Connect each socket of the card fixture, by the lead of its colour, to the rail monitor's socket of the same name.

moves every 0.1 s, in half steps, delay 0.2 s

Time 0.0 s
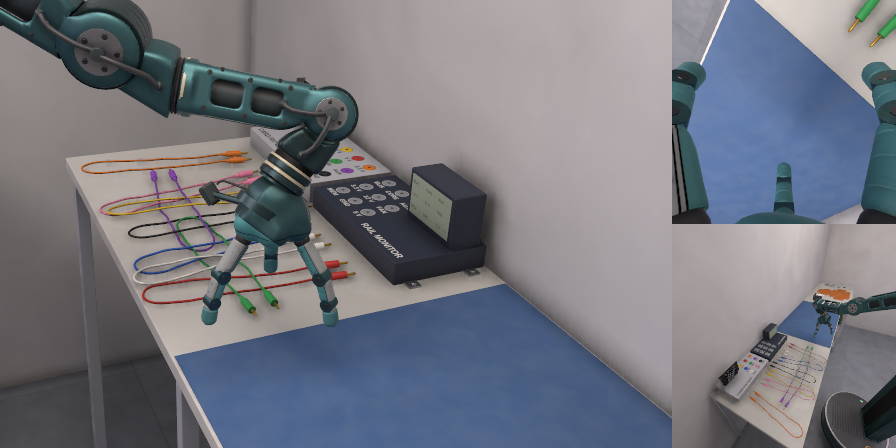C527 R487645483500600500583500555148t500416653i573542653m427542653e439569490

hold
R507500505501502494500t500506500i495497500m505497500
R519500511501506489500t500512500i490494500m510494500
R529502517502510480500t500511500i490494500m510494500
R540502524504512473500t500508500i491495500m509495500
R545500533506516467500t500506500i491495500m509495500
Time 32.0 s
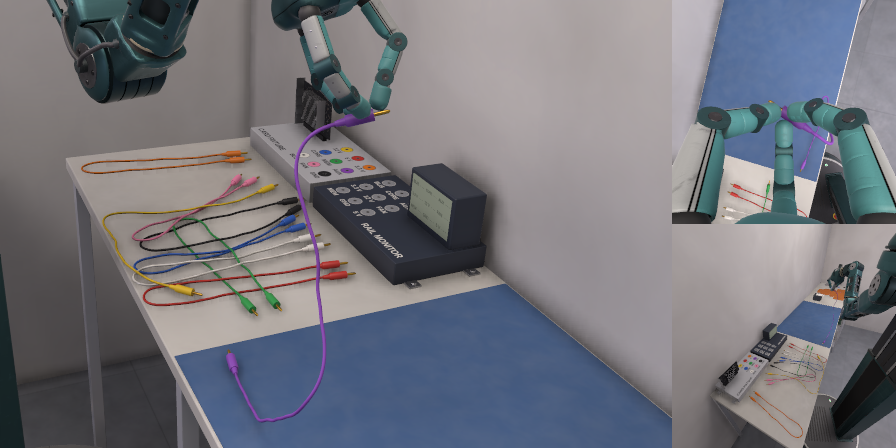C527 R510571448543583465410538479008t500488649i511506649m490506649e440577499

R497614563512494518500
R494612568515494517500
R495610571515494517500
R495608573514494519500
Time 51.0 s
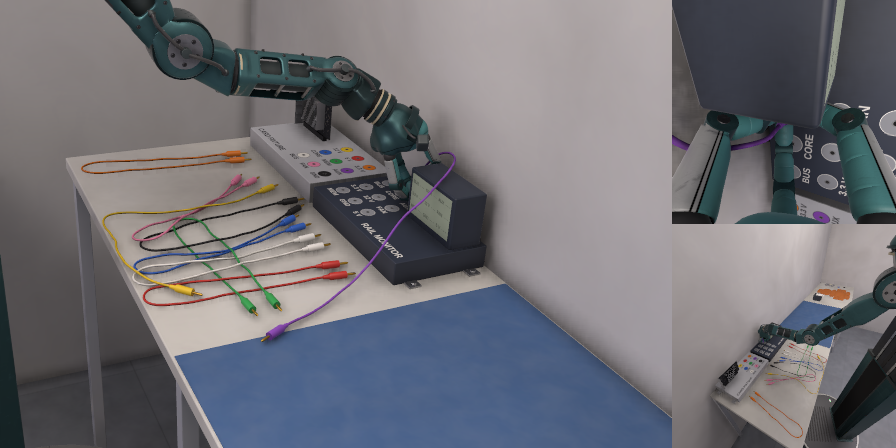C527 R544655591538592503408538511006t500490651i512507651m491505650e447590568

hold
hold
R499512497500500500500t500516491m520489488
R500502500t500510494i486492492m513493493
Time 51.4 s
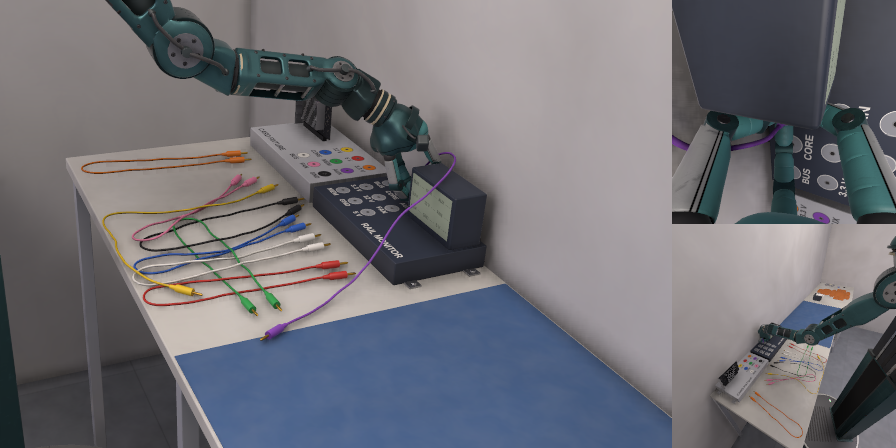C527 R544655591538592503408538511006t500490651i512507650m491505650e447590568

R500500500500500500500t500498499i498499499m501500500
Rt500491501i505503502m493504503
R499496497t500491501i505503502m492505503
R498488496t500493501i505503502m492505502
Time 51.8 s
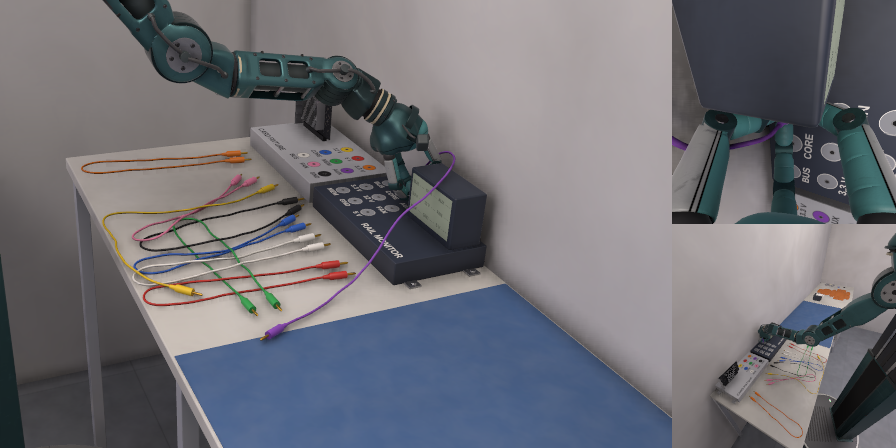C527 R544655591538592503408538511009t500488651i513507651m490506651e445592568

R496476495t500498500i502501500m497502500
R493466496503502499500
R482454491509506497500
R468448484520512494500
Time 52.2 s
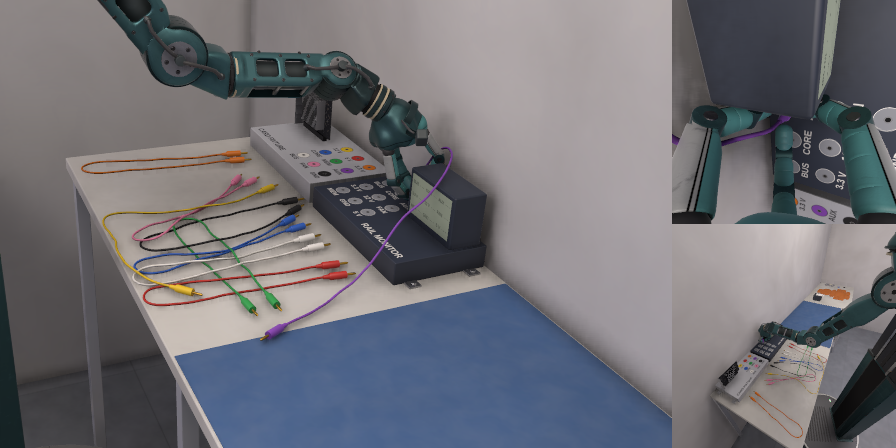C527 R543651590539592503408538511023t500480652i517510652m483510653e444593567

R456452479539524495500
R447462475559536498500
R440474478569542504500
R440482485572544511500
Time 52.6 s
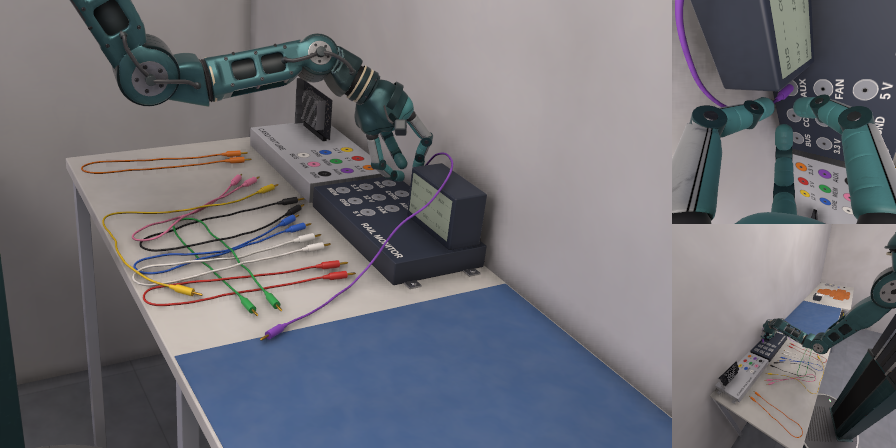C527 R534640586544587522414534537023t500480652i517510652m483510652e431601560

R442488491572544518500
R441494495571544522500
R442498498569544526500
R442500501567544529500t500502500i498499500m502499500
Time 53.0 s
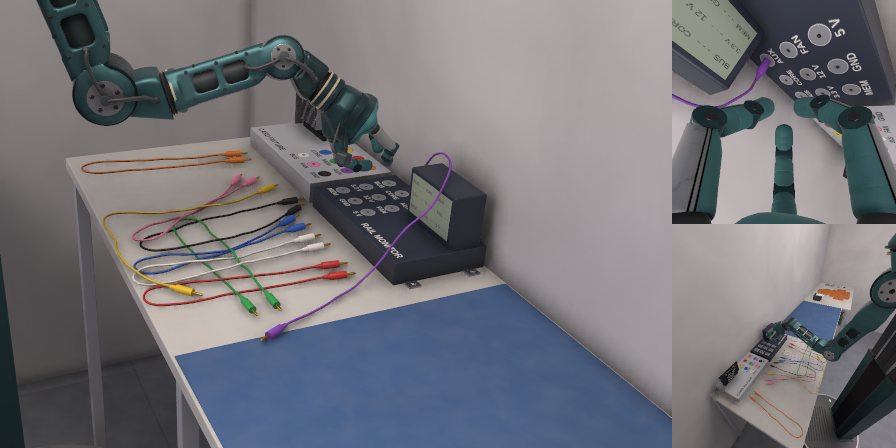C527 R523637584547575547428501569023t500480652i517510652m483510652e421605555

R444500502565544532500t500505500i496498500m504498500
R446502503564544534500
R446500503561546538500t500505500i496498500m504498500
R446498503560546539500t500505500i496498500m504498500
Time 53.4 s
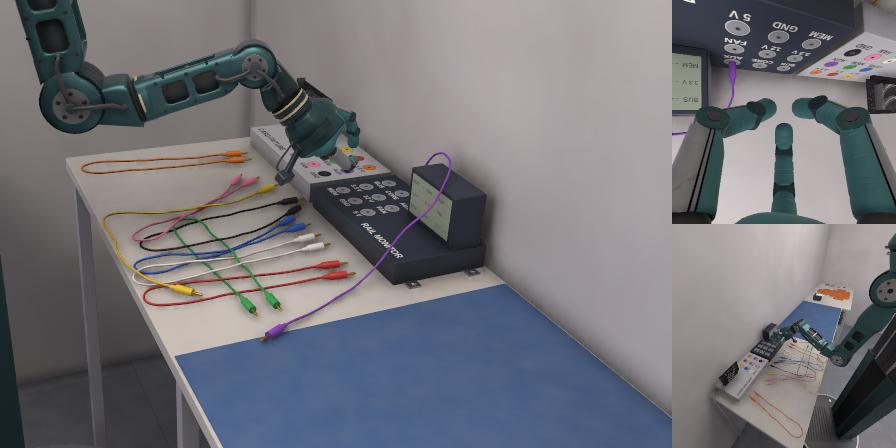C527 R510636585551557564459451577017t500484652i515509652m485509652e411607552

R443498503558546543500t500505500i496498500m504498500
R441498502556546546500t500505500i496498500m504497500
R441498502553546551500t500505500i496498500m504497500
R441502502548546555500t500505500i496498500m505497500
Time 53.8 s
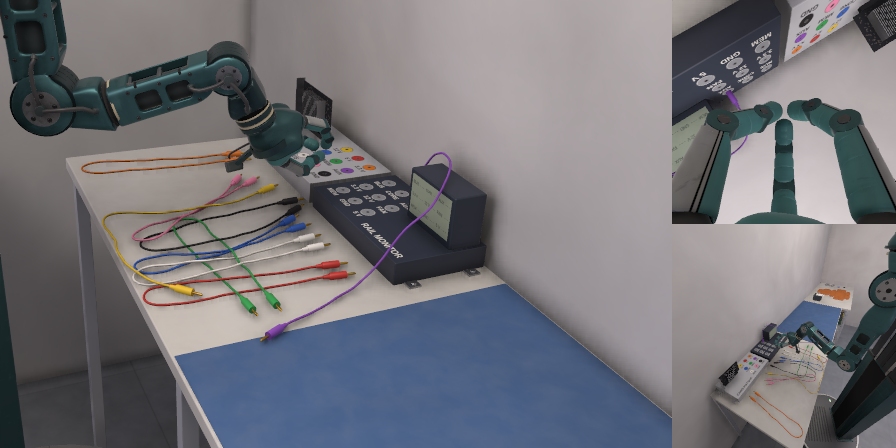C527 R497635586561543566510413548005t500491652i510506652m490506653e399608550

R447518501543544559500i496497500m505497500
R457534501537542564500t500502499i498499499m502499499
R476548501529536569500t500506497i494497496m506496496
R496556500523530567500
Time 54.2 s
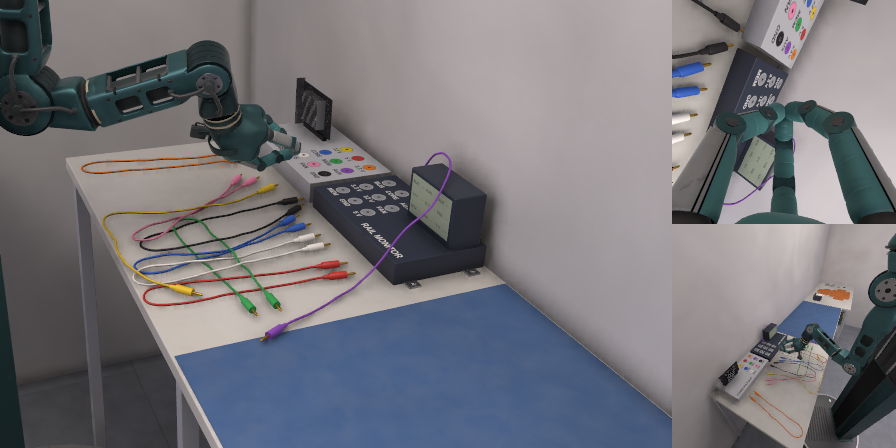C527 R485639586562550560558419508000t500493653i508505653m492504654e394608550

R506558499515524562500
R507552500510518554500i495497498
R507538500506512542500
R503528499503508528500
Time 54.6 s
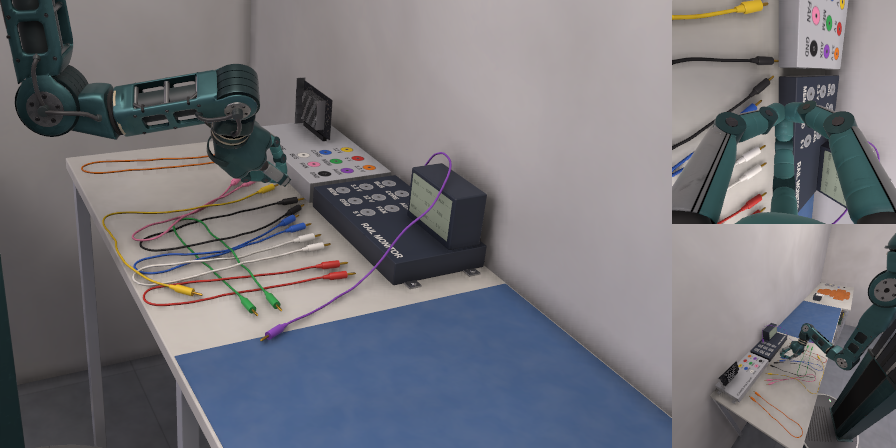C527 R484651586546568557587453485000t500493653i507504652m493504653e407608550

R500514500500504514500t500505498
R500504500
hold
hold
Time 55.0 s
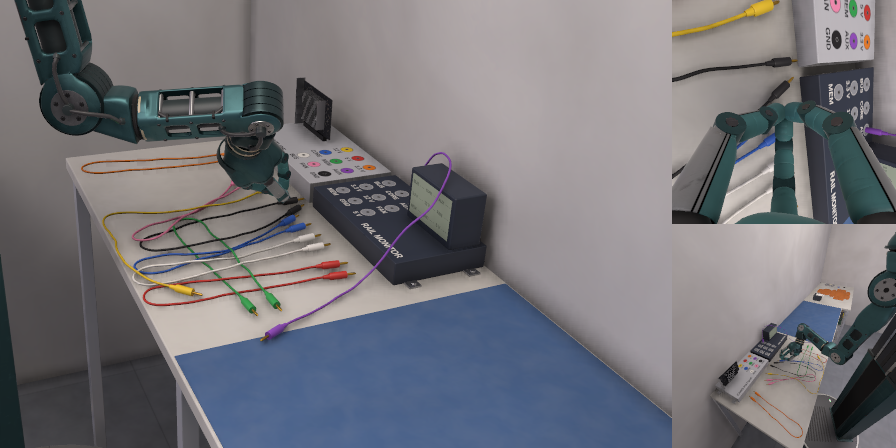C527 R484655586539573556592466481000t500493653i507504653m493504653e412607550

R510508514
R520518527t500504497i495497497
R525528535m505497497
R523532534
R517530525
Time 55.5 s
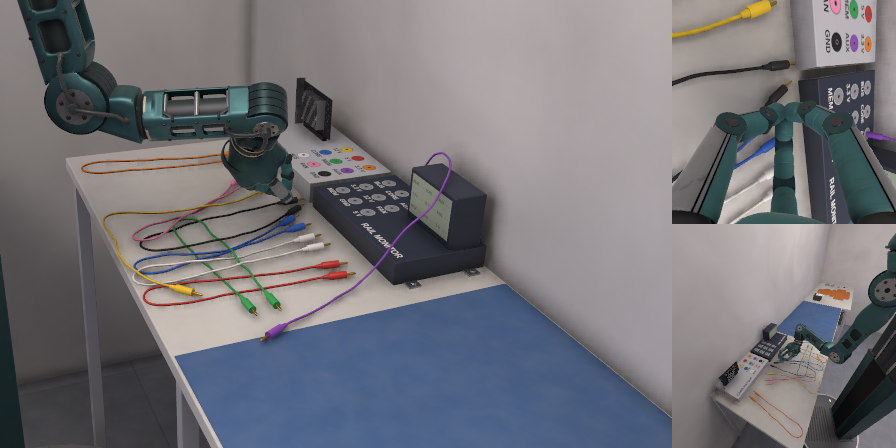C527 R487657588539573556592465481000t500493653i507504653m493504653e415607550

R510526514
R504518505t500502499i497499498m503499498
R500510500t500498499i500500499m500500499
Rt500491500i506503500m493504500
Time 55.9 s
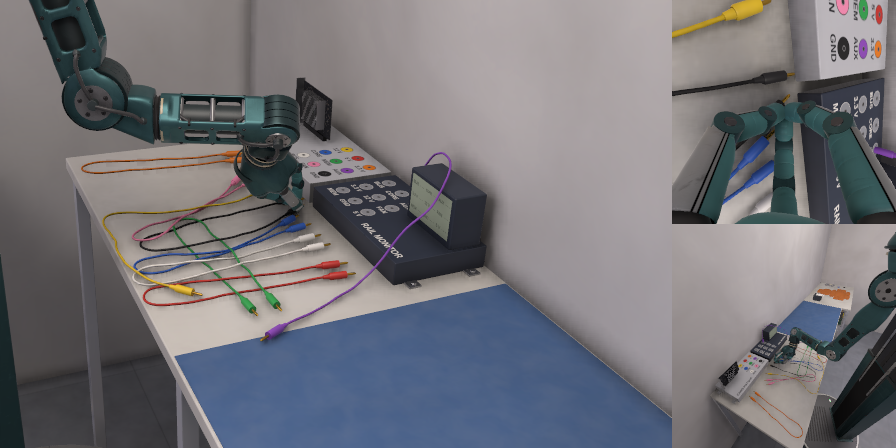C527 R491664594539573556592466481000t500493653i507504653m493504653e420606552

R500506500
hold
R500500500i503502500
Rt500498500i503502500m497502500
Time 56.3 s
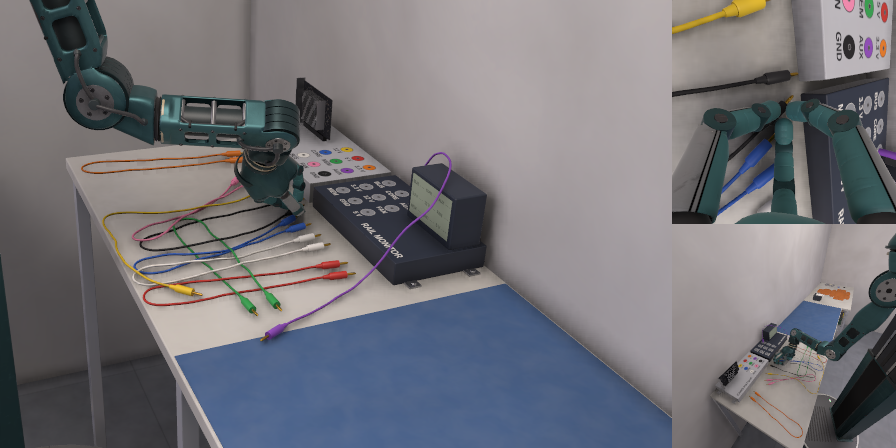C527 R491665594539573556592465481010t500486652i511506652m488507652e420606552

R498500499t500499500i502501500m498501500
R500502500
R500504500
R500504500
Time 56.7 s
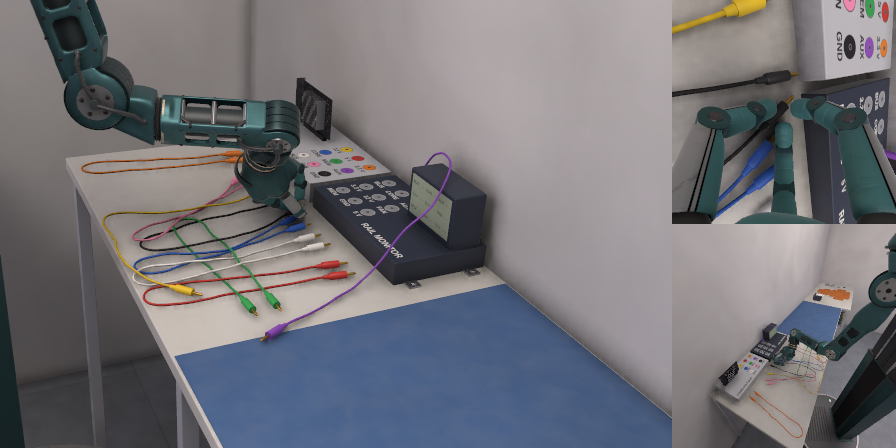C527 R491665594539573556592465481017t500483653i514508652m485508652e420606552

R500504500
hold
R500504500t500503500i498499500m502499500
R500508500t500505500i496498500m504498500
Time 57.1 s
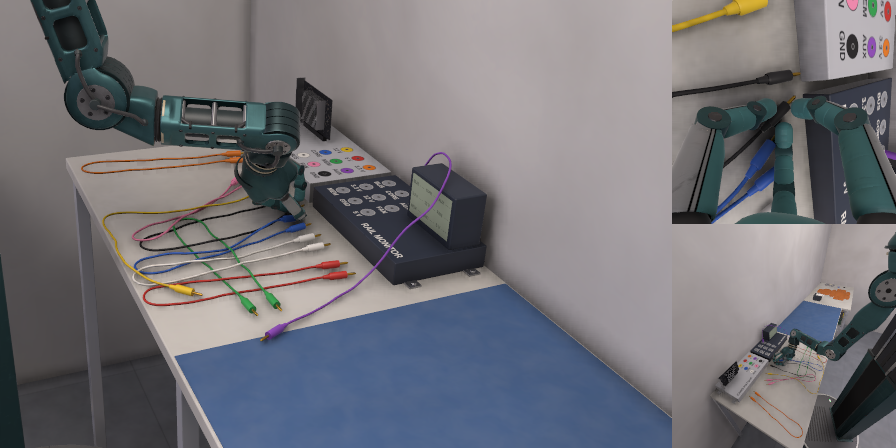C527 R491666594539573556592465481017t500483653i515508652m485508652e420606552

R500510500t500505500i496498500
R500510500t500499500m499500501
Rt500502498i497498498m503498498
Rt500503498i497498497
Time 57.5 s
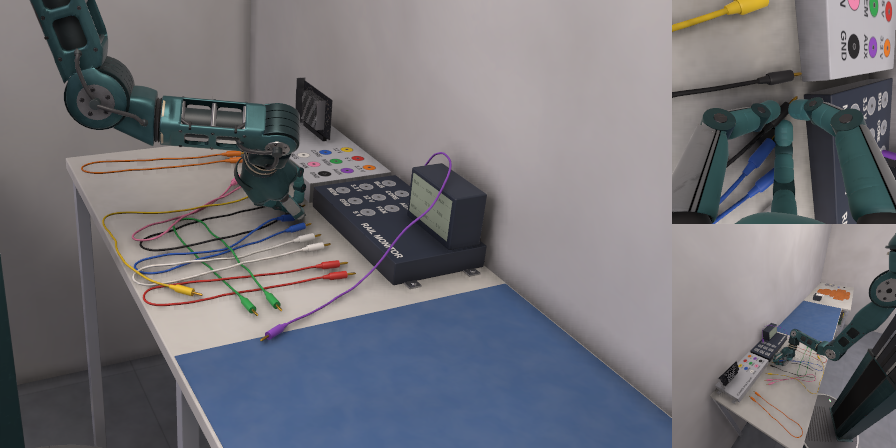C527 R491666594539573557592465481010t500487653i512507653m488507652e420605552

R500510500
hold
R500508500
R500502500
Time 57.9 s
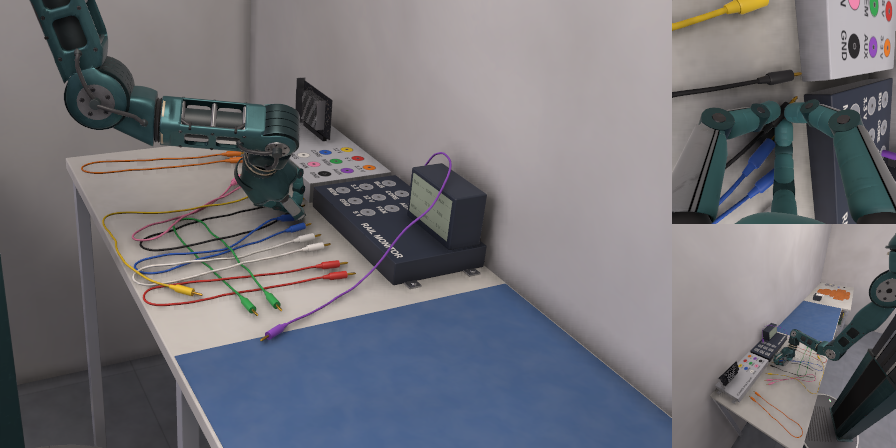C527 R491666594539573557592465481007t500487652i508505650m489506651e420605552

R498492499
R498480499i500500501
R498466499t500502499i501501501
R494462498500506500500
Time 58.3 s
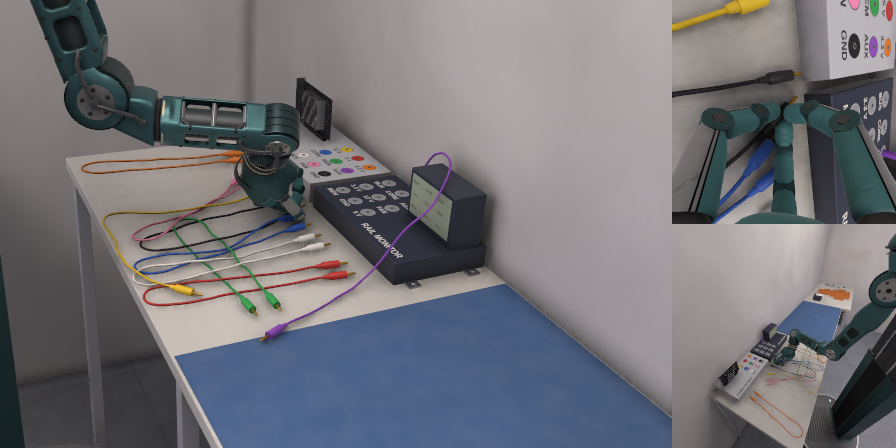C527 R490666594539573556592466481007t500487652i508505650m489507652e420606552

R492462497500514500500
R494468498500522500500
R499476502502528501500
R508482503503532499500
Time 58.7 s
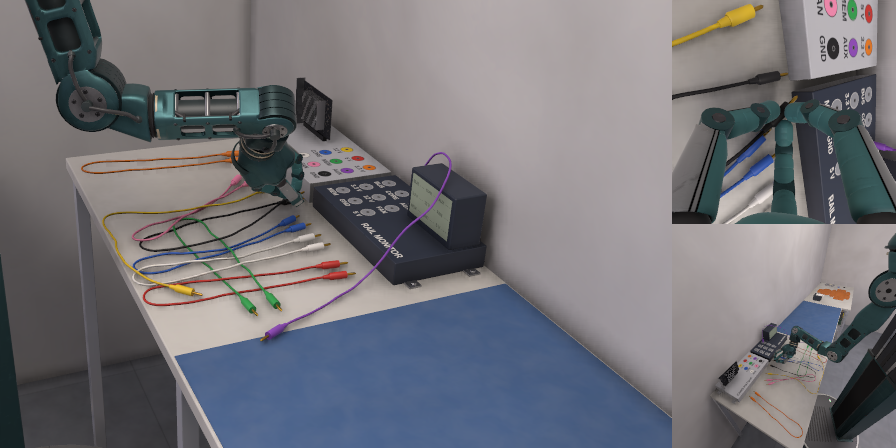C527 R490658593542573554591465477008t500486652i509505650m488507652e416606552

R516486505501534498500
R517490506500532500500
R520494506500530500500
R522498507500528500500
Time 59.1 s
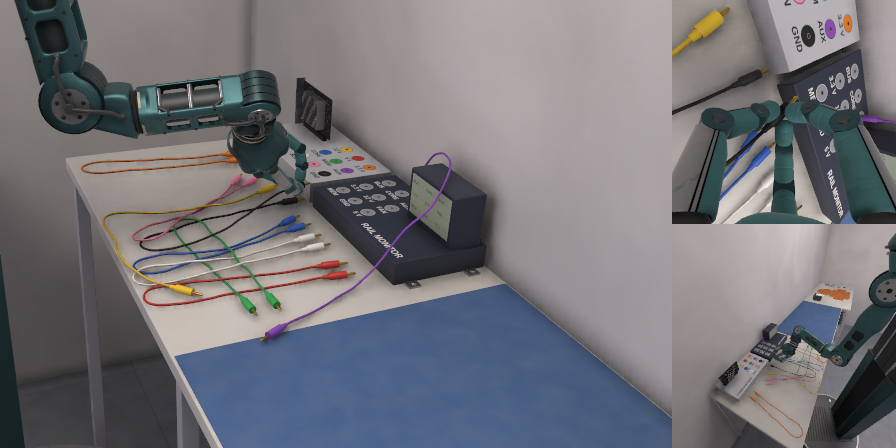C527 R491654594553573543583466456008t500486652i509505650m488507652e410608551

R523500508500522500500
R528504509500514500500
R528508509
R518512505
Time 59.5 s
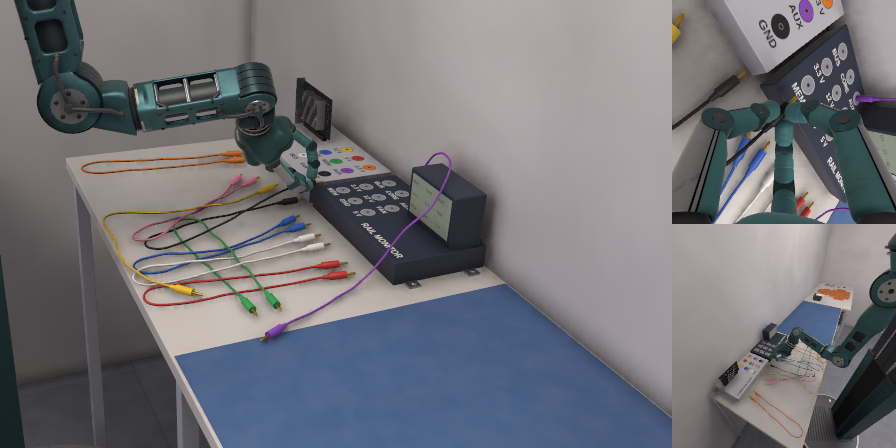C527 R497654595561573531572466440008t500486652i509505650m488507652e411607553

R508514503501500498500
R500512500503500495500
R497508498504500491500m502499499
R497506498505500489500t500501500m501500500
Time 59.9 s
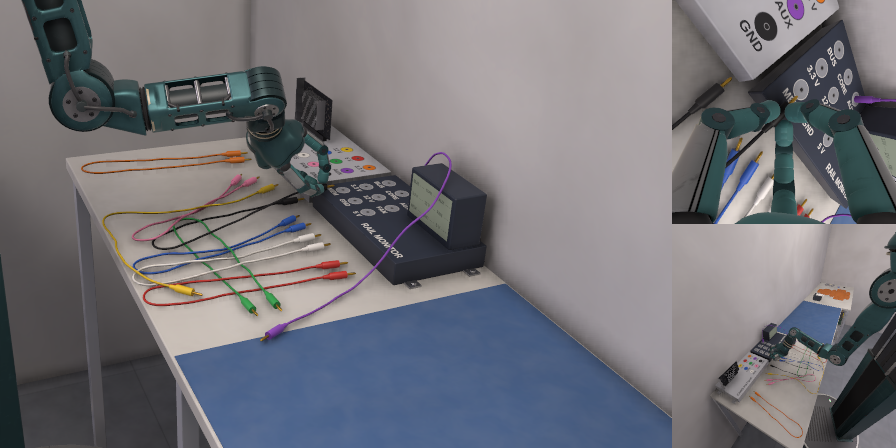C527 R500656596561573530571466438008t500486652i509505650m488507652e413607553

R498508499506500487500t500499500m499500500
R498508499506500487500t500498500i501501500m499501500
R498510499505500489500t500498500i502501500m498501500
R498512499504500493500
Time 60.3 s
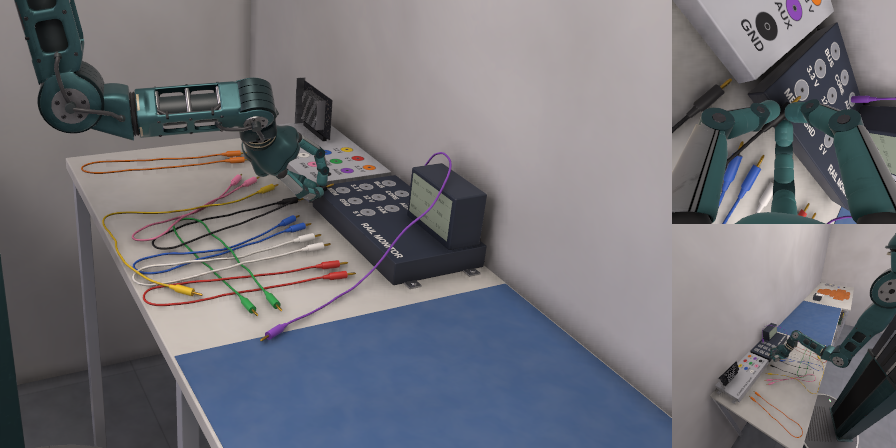C527 R500657596567567533568463437008t500486652i509505651m488507652e409608552

R498510499502500497500
hold
hold
hold
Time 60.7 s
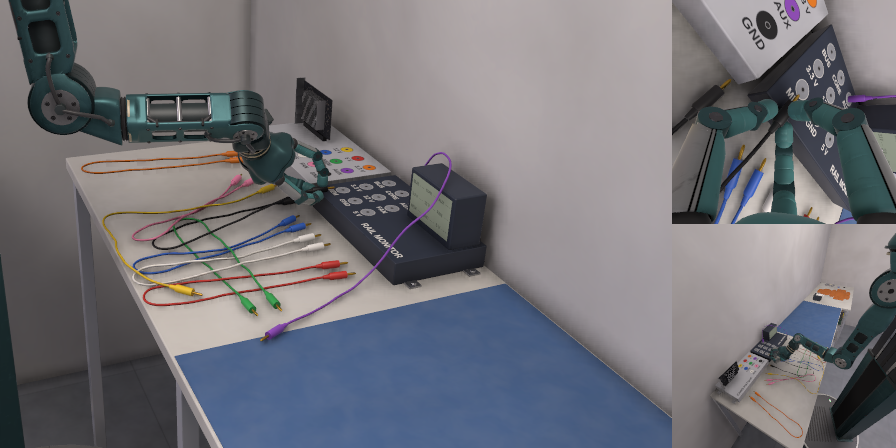C527 R500658596571561535566461436013t500484652i512507651m487508651e406608551

Ri498499499
Ri497498499
hold
Rt500502501i501501501m501500501
Rt500504500i502501501m503499501
Rt500505500
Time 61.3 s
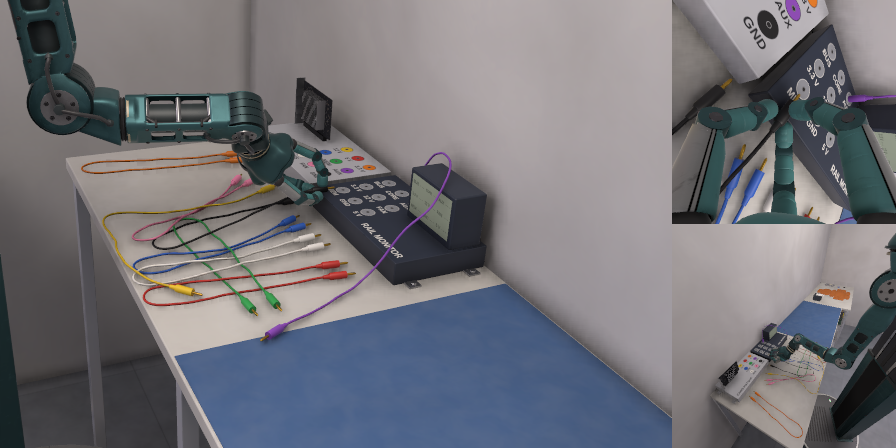C527 R500658596571561535566460436014t500484652i513507651m487508652e406608551

Rt500503500m504497500
Rt500503499i496498499m504498498
Rt500508495i489493494m511494493
Rt500513492i483490490m517491489
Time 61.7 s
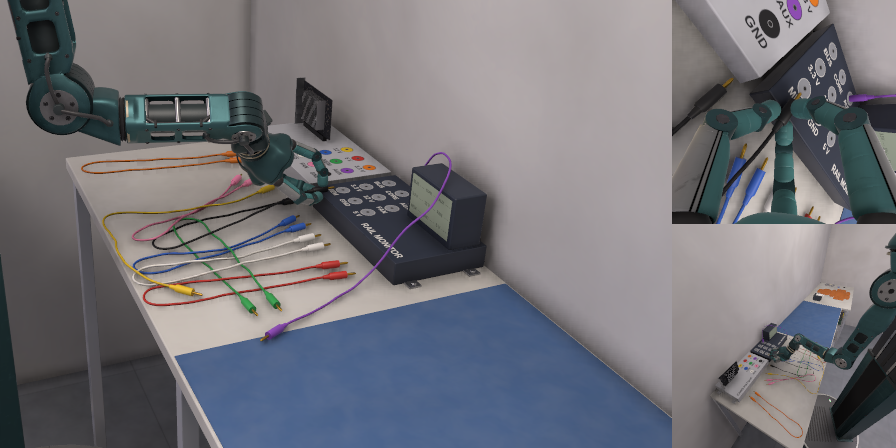C527 R499659595571562535566461436012t500487653i514508652m488507653e406608551

Rt500511494i486492492m514492491
Rt500511494i486492492m515492491
R500502500t500512493i484491490m517491489
Rt500513493i483490490m518490489
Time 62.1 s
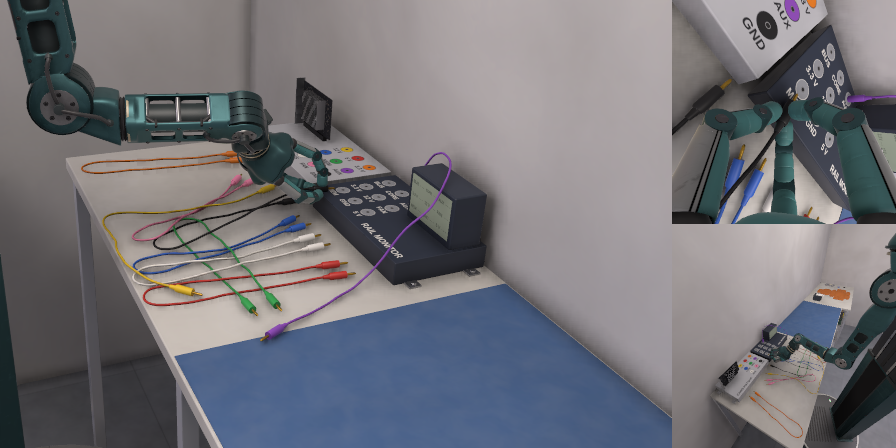C527 R500658596571561535566460436008t500489652i512507651m489506652e406608551

R500500500i484491490
R498498499
R498492499
R500484500
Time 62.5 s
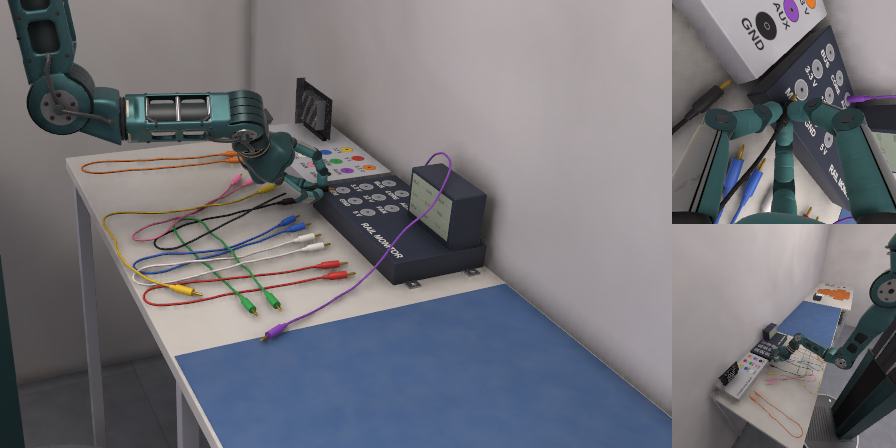C527 R500658596571561535566460436007t500489651i511506651m489506652e406608551

R500470500
R499458502498498496500
R497456501488486482500
R496458502476474468500
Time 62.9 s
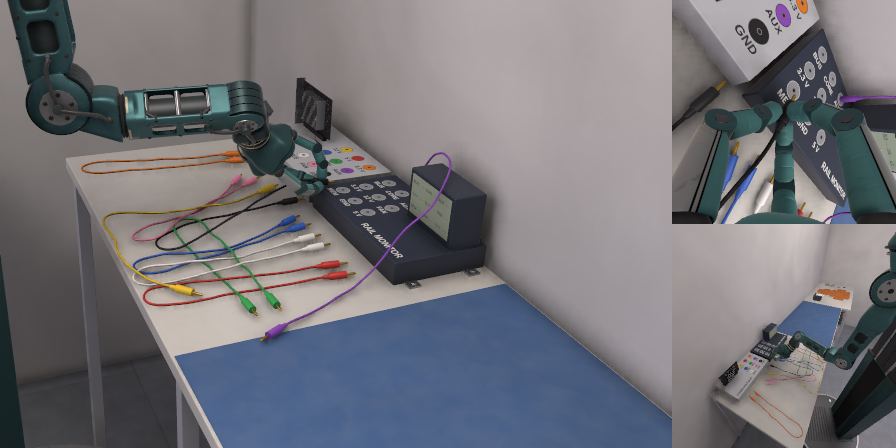C527 R499652596571561535566460436007t500489652i511506651m489506652e405608551

R496464502462462456500
R496468502453456451500
R500470500446452451500
R503472499442450453500
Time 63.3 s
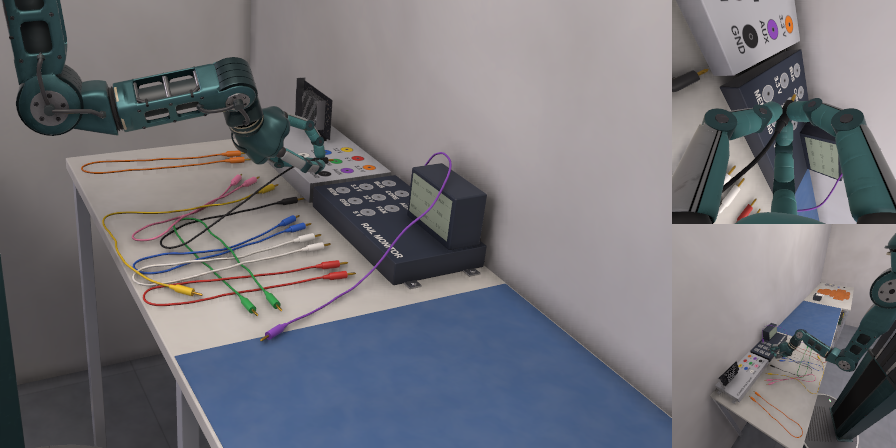C527 R499644596577550539563432462007t500489652i511506651m489506652e402608551

R507476497440450456500
R512478496438450460500
R518482495436450463500
R520486494432452468500
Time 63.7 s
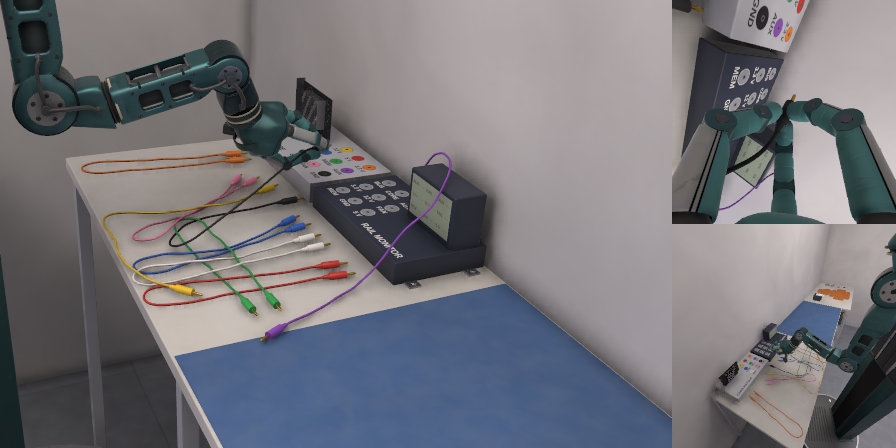C527 R500638596576543549539410518007t500489652i511506651m489506652e400608551

R526490493429452473500
R526494493426454478500
R529498492424456484500
R532498492423456490500
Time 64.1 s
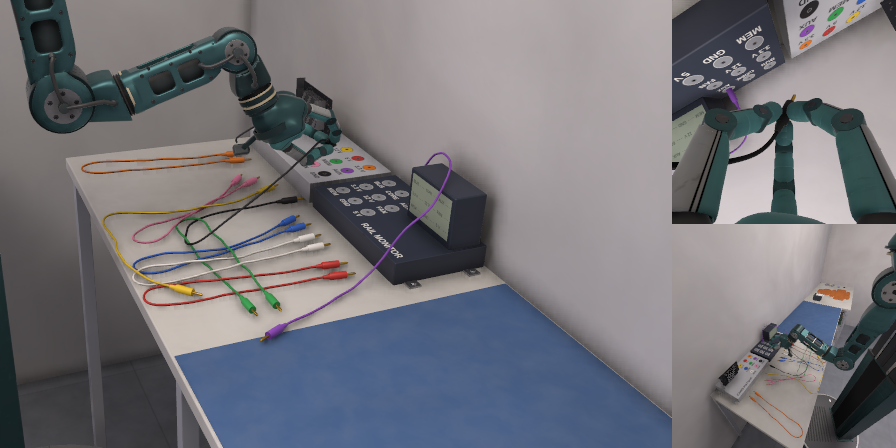C527 R505636594567555551499433574007t500489652i511506651m490506652e407608554

R532502492421458497500
R532506492421462501500
R532512495422466509500
R529518495427470517500
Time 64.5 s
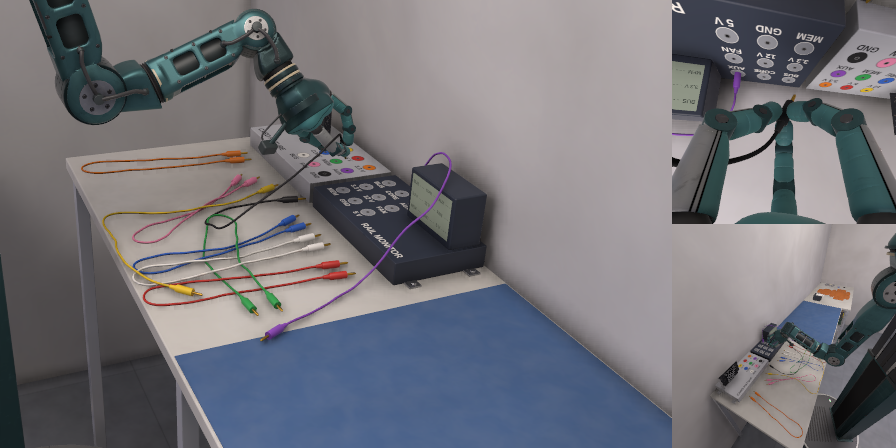C527 R511637592557575535473477593007t500489652i511506651m490506652e415606558

R524530496443478518500
R518538498462486514500
R511540498480492509500
R503536499493498503500
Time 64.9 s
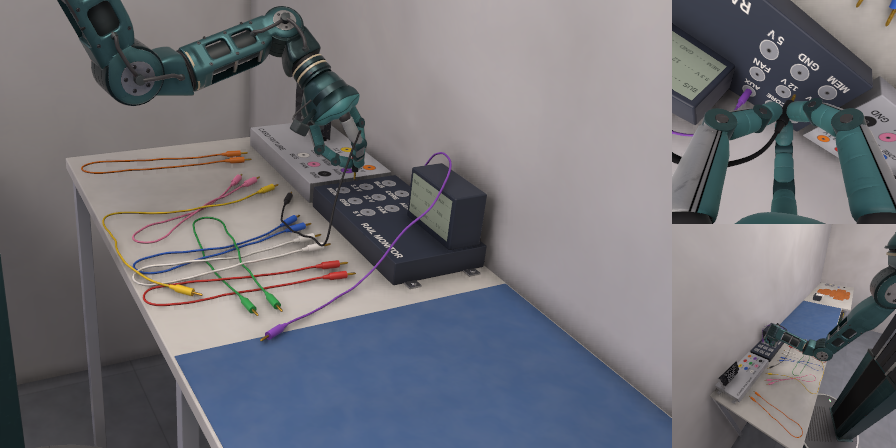C527 R517644590542591503453518587007t500489652i511506651m490506652e428601569

R498522499
hold
hold
hold
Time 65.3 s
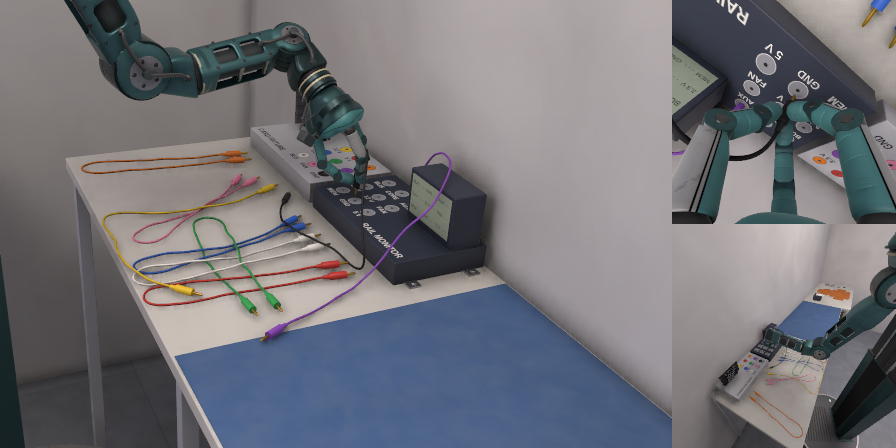C527 R517648590541591501452520586007t500489652i511506651m490506652e429600570

hold
R500504500t500514492i484491490m519489488
R500508500503500499500t500515492i483490489
R500510500
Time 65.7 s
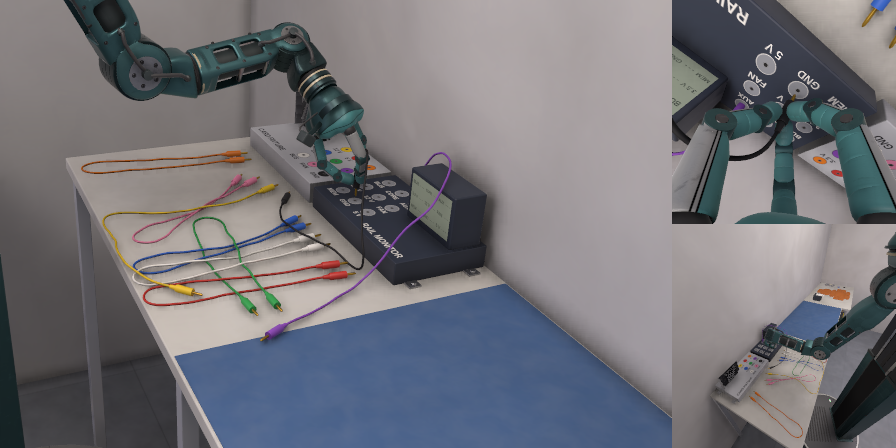C527 R517648590541591501452520586007t500489652i511506651m490506652e429600569

R500508500
R500508500
R502508501
R500510500
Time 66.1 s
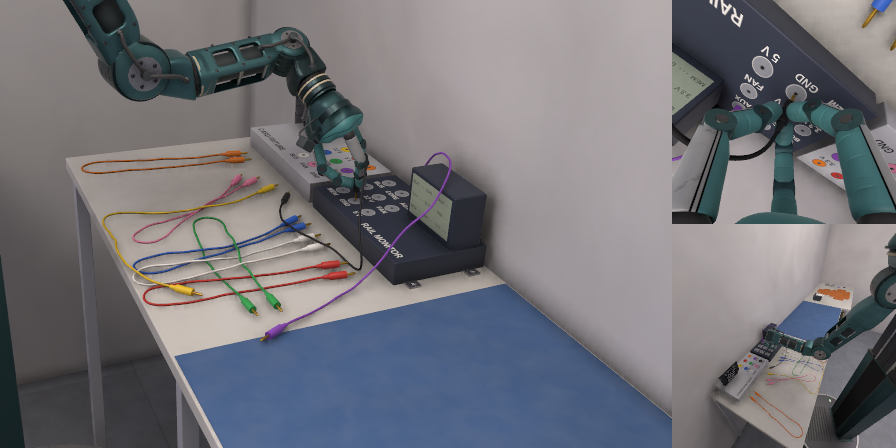C527 R517651590541591502453519586007t500489652i510506650m490506652e429600569

R500508500
R500512500
R502514501
R502514501
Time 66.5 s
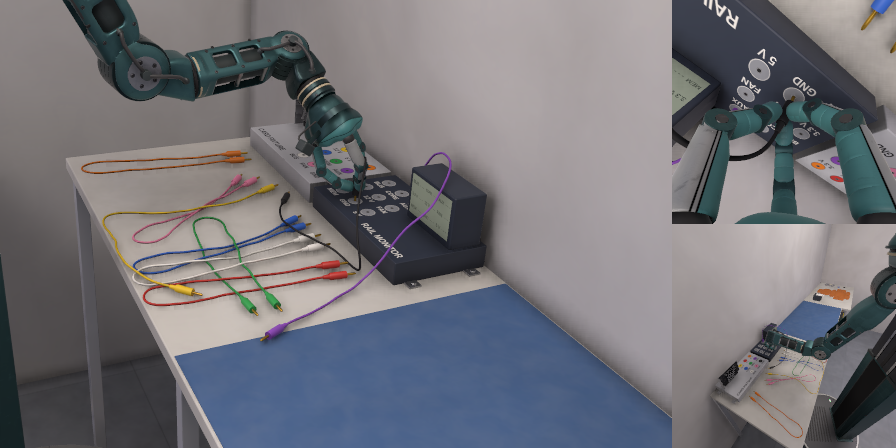C527 R517652590541591502452519586007t500489652i510506650m489506652e429600569

R502516501
R500514500
R500518500
R503522499
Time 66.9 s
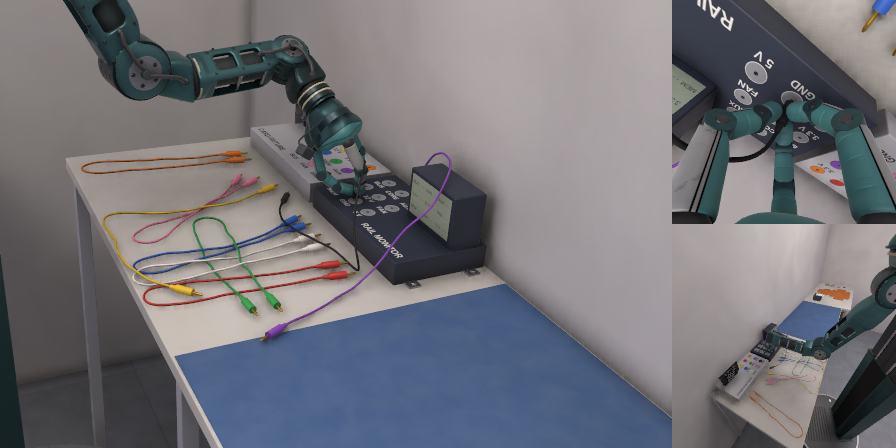C527 R517654590541591502453519586007t500489652i510506650m489506652e429600569

R503524499
R503524499
R502522501
R502524501
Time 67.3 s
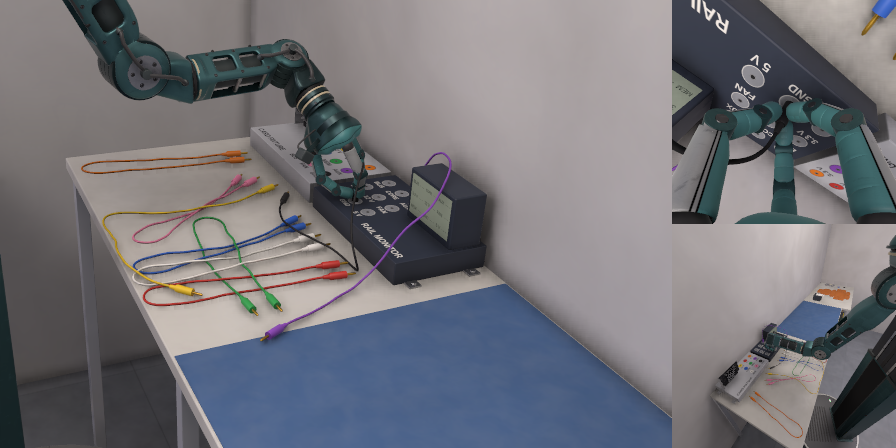C527 R517655590542591502453519586007t500489652i510506650m489506652e429600569

hold
hold
R502512501500500500500t500515492i485491491
R500502500t500510495i490494495m513492492
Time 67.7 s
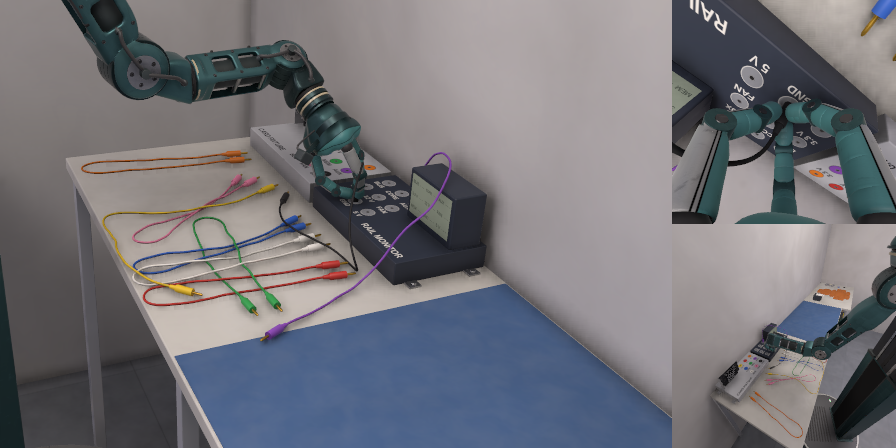C527 R517656590542591502453519586006t500488652i509505649m489506652e429600570

R500502500t500500499i499500500m502499498
R500502500t500493500i506504502m495503500
R497498501t500492501i508504503m494504501
R496490500t500493501i508505503m494504501
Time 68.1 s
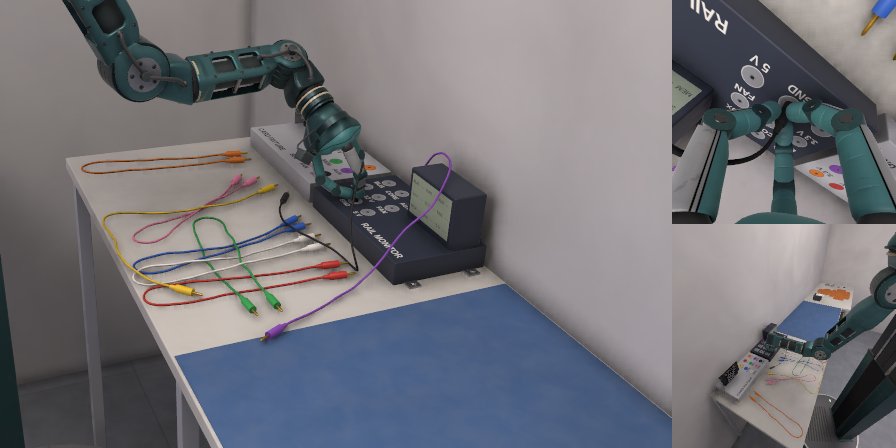C527 R517655590542591502453519586009t500487652i510506650m488507652e428600569

R494476498t500497501i504502502m497502501
R492464497502500497500t500499500i501500500
R481454492512504493500t500501500
R469450485525510487500
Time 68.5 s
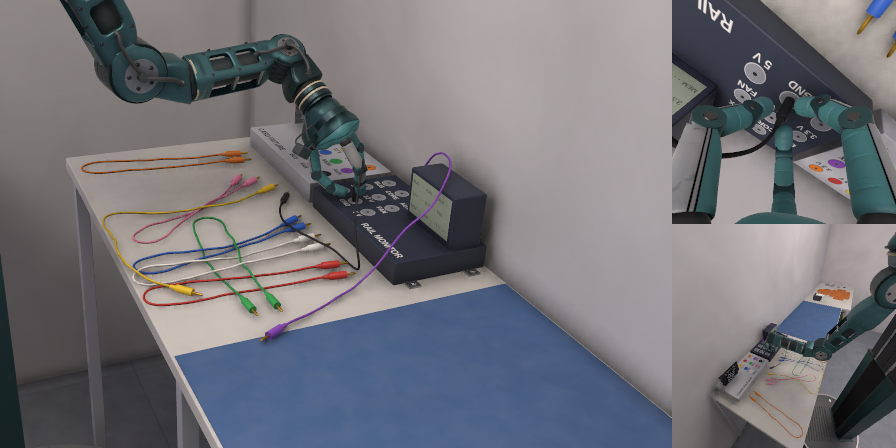C527 R516652590542591503453519586024t500479653i518510653m483510653e427601569

R461454479545520482500m501500500
R452464478562528478500
R448470485573534483500
R444476495579536489500
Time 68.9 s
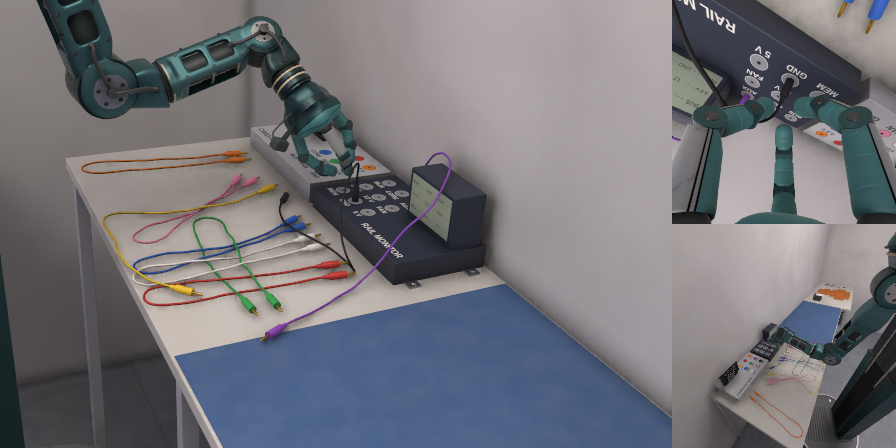C527 R509642587553583519464501593023t500480653i517510652m483510653e418605562

R443484506579538496500
R444490516578540505500t500503500i498499500m503498500
R448494521578540512500t500505500i496498500m505497500
R450498525576540518500t500506500i496498500
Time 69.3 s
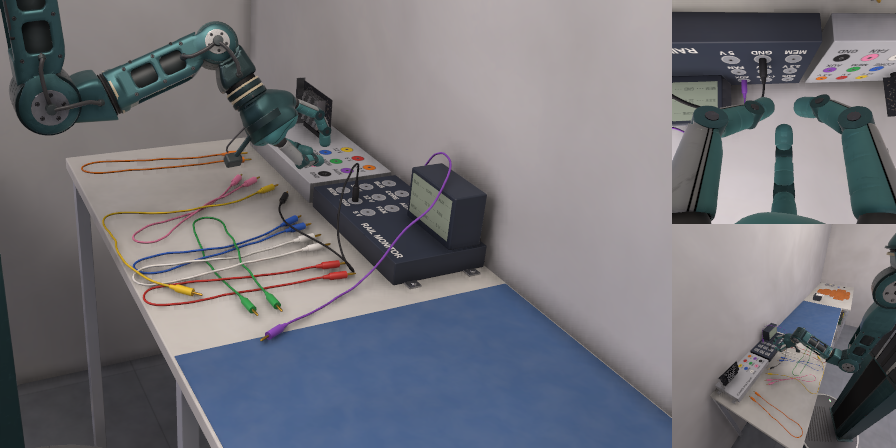C527 R496636588568557546492444582021t500481653i517510652m484509653e397609549

R452498526573540523500t500506500i496497500m505497500
R452498526571542530500t500506500i496497500m505497500
R452504526569542537500t500506500i496497500m505497500
R456512524565542542500t500506500i495497500m505497500
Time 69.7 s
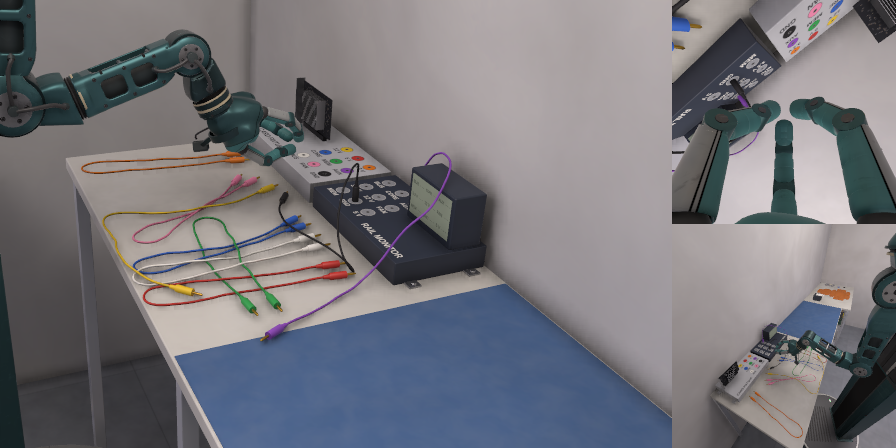C527 R487635593575543551520413545010t500488653i513507653m489507653e389608546

R465526520559544548500t500505500i495497500m505497500
R477538516553544551500i495497499
R489548510546544554500t500504498i497498498m504497497
R500552504541544555500t500506497i495497497m507496496
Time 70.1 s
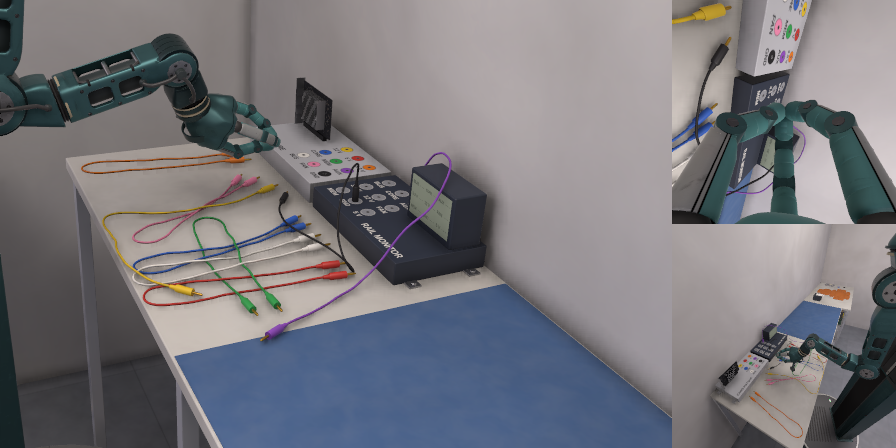C527 R478639598577545545555417491000t500493654i508505653m492504654e384607543

R504550500534540551500i495497497m507496496
R506546499525532542500t500506497i494497497m508496496
R506538499517524533500
R503530499511516524500
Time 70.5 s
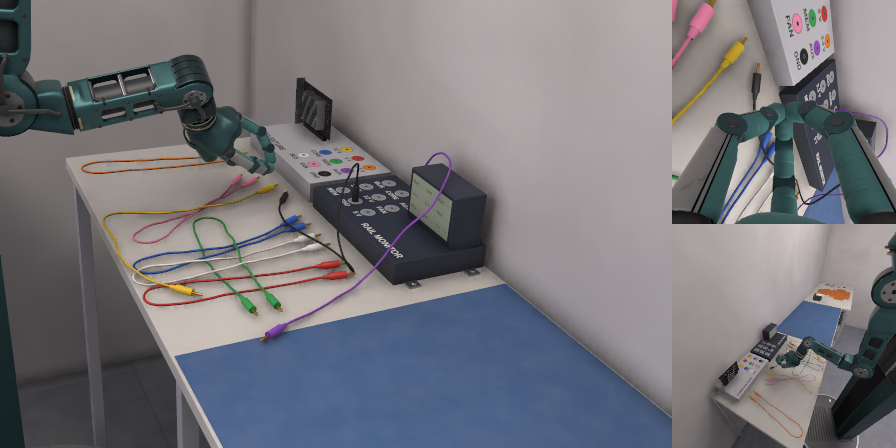C527 R477650598569562537571450451000t500493654i508504653m493504654e387608546

R501516498506508513500
Rt500505497m507496496
hold
hold
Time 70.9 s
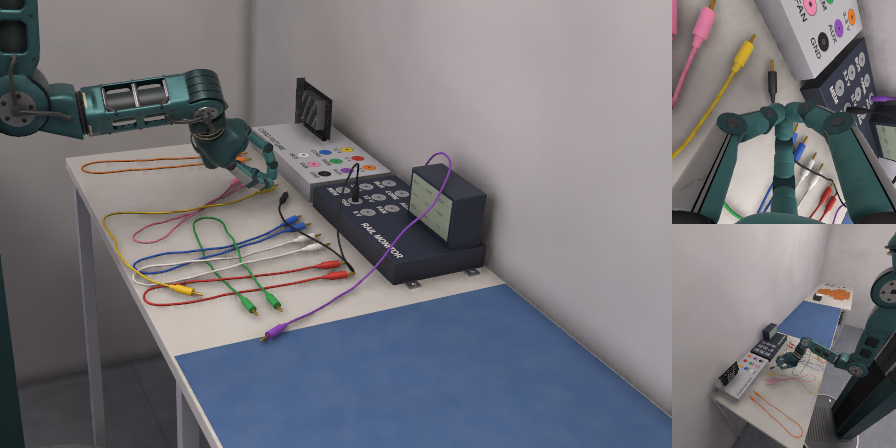C527 R478656598563569535572464440000t500493653i508504653m493504654e391608548

R510502499498486499500m506496496
R519504496498472499500
R524506496500458500500t500505497
R523506498499446502500t500504498m506497497
R522506500499438502500t500500498i498499498m502499498
